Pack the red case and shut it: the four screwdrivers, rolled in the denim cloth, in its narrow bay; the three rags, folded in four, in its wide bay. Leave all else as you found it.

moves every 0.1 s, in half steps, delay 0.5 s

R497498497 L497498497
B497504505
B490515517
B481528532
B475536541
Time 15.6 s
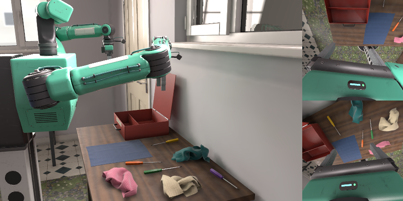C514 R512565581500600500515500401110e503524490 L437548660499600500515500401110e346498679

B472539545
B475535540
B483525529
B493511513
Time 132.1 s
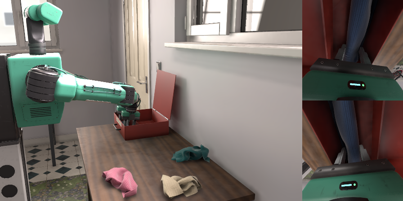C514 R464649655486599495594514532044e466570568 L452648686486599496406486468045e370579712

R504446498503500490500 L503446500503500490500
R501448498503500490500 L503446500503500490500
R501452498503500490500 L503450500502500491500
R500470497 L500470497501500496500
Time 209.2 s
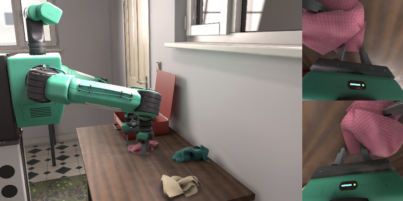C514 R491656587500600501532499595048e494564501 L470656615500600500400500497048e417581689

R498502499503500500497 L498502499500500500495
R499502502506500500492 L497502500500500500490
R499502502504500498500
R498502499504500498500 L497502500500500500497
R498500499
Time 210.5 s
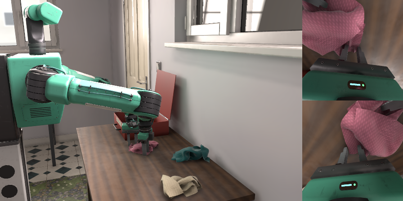C514 R492656587501600504531495595030e494565499 L470656615500600500400500497028e417581689

hold
R497500497500500500492 L498502499502500501493
hold
R498502496500500500493 L497502500500500500494
L496502499
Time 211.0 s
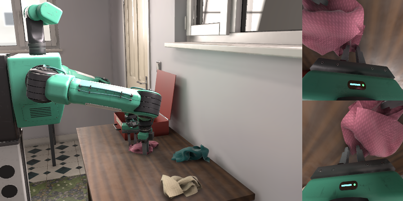C514 R492656587501600503531496595023e494565500 L470656615500600500400500497021e417581689

R497502495499500502495 L496502499500500500495
R497502495
R497502495
hold
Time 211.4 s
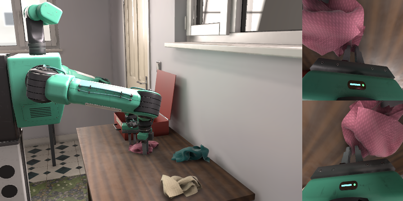C514 R491656587502600504531496595015e494565499 L470656615500600500400500497015e417581689

R498502496
hold
hold
R497490495497504500500 L497492500500498500500
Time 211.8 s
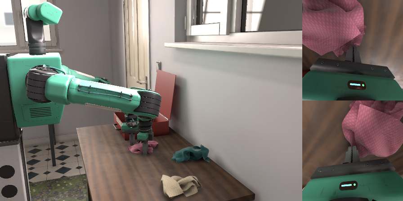C514 R491656586501600504531496595003e494565499 L470656615500600500400500497003e417581689

R495478493497508500500 L496482499
R495470493497510500500 L497472497500496500500
R492466491497510500500 L494468498
R491464489499510502500 L491466498500496500500e503482505
R489462488497512503500 L491464498500496500500e503482505
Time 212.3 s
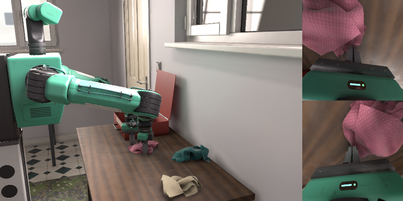C514 R491656586501600504531496595003e494565499 L470656615500600500400500497003e417581689

R489460485497516503500e503476490 L491460498500496500500e502482507
R487456484499520502500 L488458498499494502500
R483454480502522501500 L484454497497492500500
R479452475503524503500 L481450497496492499500
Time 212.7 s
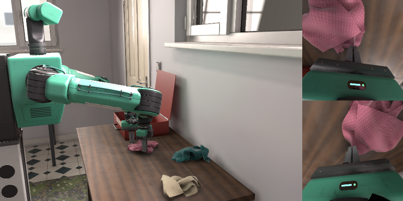C514 R490651584501600502538498592003e495562497 L469651615500600500400500495003e416579690

R476448469503526503500 L476446498496492499500
R473448467503526503500 L474444496496490499500
R472446465503524503500 L471444497496490499500
R470446464505526504500 L469442497496492499500
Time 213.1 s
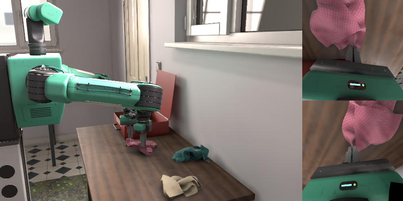C514 R488642581500600501549500587003e495557494 L467643615500600500400500491003e416575692

R470446464503526503500e492470454 L468442494494492500500
R470446464503526503500 L470442495496490499500e489472517
R469446469503524503500 L470444495496492499500
R469448471503522503500 L471444494496494499500
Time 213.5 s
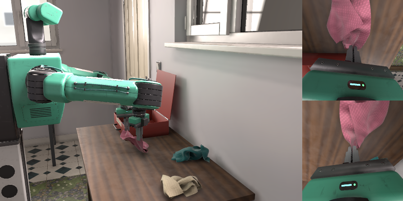C514 R483631575499600504565498576003e495552484 L463631614501600496401501484003e414571696

R469450474502520504500 L471450494496494502500
R470452477502518504500 L473450495497494500500
R471452478502516504500 L473452495497496500500
R471454478502514504500 L471452494497496500500
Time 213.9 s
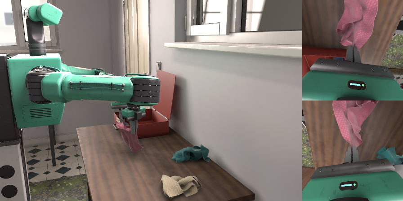C514 R477619567498600507579497561003e493546474 L456618614503600493403501477003e410566699

R471456481503514503500 L472454492497496500500
R471458481502514501500 L472456492497496500500
R473460482500514503500 L474460494497496500500
R475464487500512503500 L478466495497498500500
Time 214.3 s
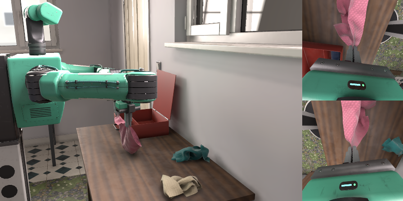C514 R471607562497599510588498548003e490541466 L450607613504599490404501472003e409560702

R484478491502508501500 L487478497497498500500
hold
R500498500
L497500500
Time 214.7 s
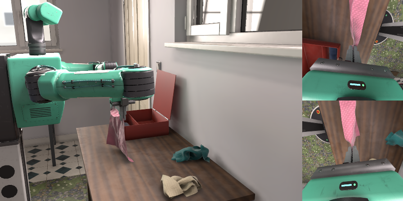C514 R465597557496599512593499538003e488537461 L444597611504599488405500469003e408556703

hold
hold
hold
hold
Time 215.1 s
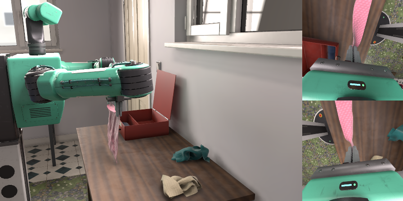C514 R461593555496599513595500532003e487535458 L441592611504599487405500468003e407554704

hold
hold
hold
hold
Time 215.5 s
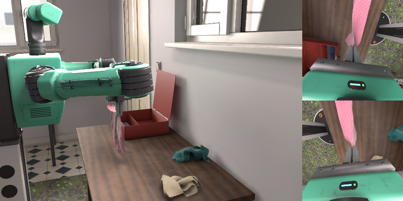C514 R462593555496599513595500532003e487535458 L441592611504599487405500468003e407554704

hold
hold
hold
hold
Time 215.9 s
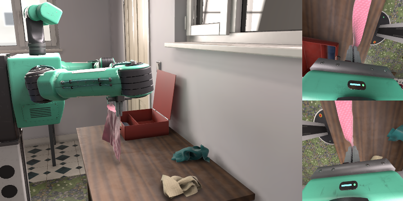C514 R462593555496599513595500532003e487535459 L441592611504599487405500468003e407554704

hold
hold
hold
hold
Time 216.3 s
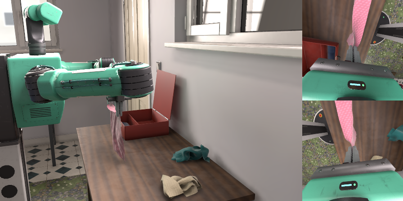C514 R462593555496599513595500532003e487535459 L441592611504599487405500468003e407554704

hold
hold
hold
hold
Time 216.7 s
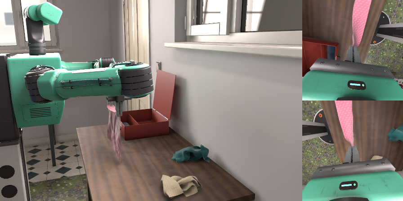C514 R462593555496599513595500532003e487535459 L441592611504599487405500468003e407554704

hold
hold
hold
hold
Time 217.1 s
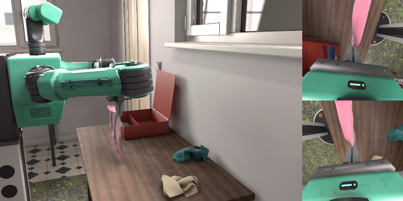C514 R462593555496599513595500532003e487535459 L441592611504599487405500468003e407554704

hold
hold
hold
hold
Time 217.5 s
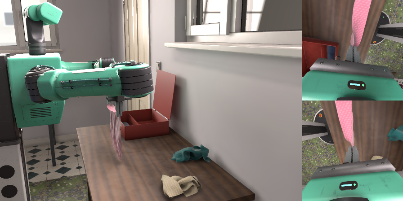C514 R462593555496599513595500532003e487535459 L441592611504599487405500468003e407554704

hold
hold
hold
hold
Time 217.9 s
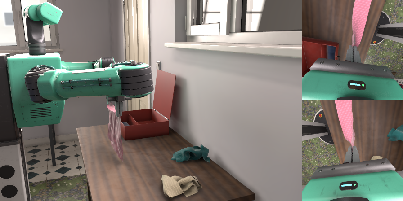C514 R462593555496599513595500532003e487535459 L441592611504599487405500468003e407554704

hold
hold
hold
hold
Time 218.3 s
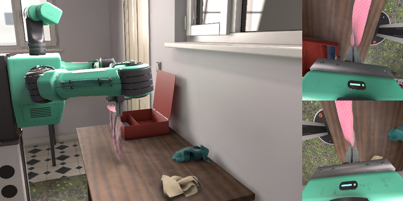C514 R462593555496599513595500532003e487535459 L441592611504599487405500468003e407554704

hold
hold
hold
hold
